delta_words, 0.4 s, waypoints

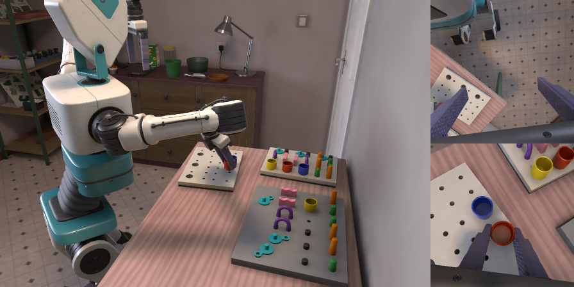R 53 688 1194, 37 89 26, 57 0 -82, 40. L -304 341 1386, 0 100 0, -56 0 83, 128. Camera 1555, 0 45 89, 100 0 0

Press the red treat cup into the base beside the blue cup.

R down 7 tipaway 0 close 10 L right 0 tipaway 0
